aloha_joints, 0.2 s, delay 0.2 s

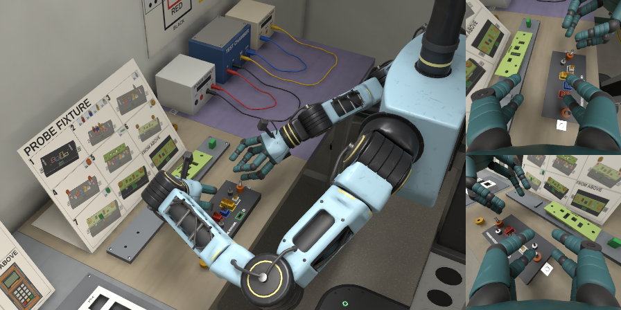R joints 27 28 -69 119 0 -52 133, 434 71 93, 64 56 -52, 66 -75 0, 25, tips 19 -20 131, 19 20 131, -19 21 131, -19 -21 131. L joints 23 56 -29 98 98 -70 26, 480 213 101, 13 -69 -71, -98 -18 -1, 67, tips 19 42 131, 19 -41 131, -19 -41 131, -19 42 131. Torso joints 709. Base. Camera -65 999 1080, 36 -65 -67, -87 -49 0
[0.408, 0.978, -0.499, 1.706, 1.716, -1.218, 0.457, 0.60, 0.019, 0.042, 0.131, 0.019, -0.041, 0.131, -0.019, -0.041, 0.131, -0.019, 0.042, 0.131, 0.475, 0.497, -1.204, 2.080, -0.002, -0.914, 2.323, 0.22, 0.019, -0.020, 0.131, 0.019, 0.020, 0.131, -0.019, 0.021, 0.131, -0.019, -0.021, 0.131, 0.709, 0.000, 0.000, 0.000]

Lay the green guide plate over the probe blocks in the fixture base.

[0.948, 0.589, -0.878, 1.299, 1.451, -1.762, -0.129, 0.61, 0.019, 0.042, 0.131, 0.019, -0.042, 0.131, -0.019, -0.042, 0.131, -0.019, 0.042, 0.131, 0.604, 0.898, -1.160, 2.225, 0.412, -0.707, 2.155, 0.22, 0.019, -0.020, 0.131, 0.019, 0.020, 0.131, -0.019, 0.021, 0.131, -0.019, -0.021, 0.131, 0.709, 0.000, 0.000, 0.000]
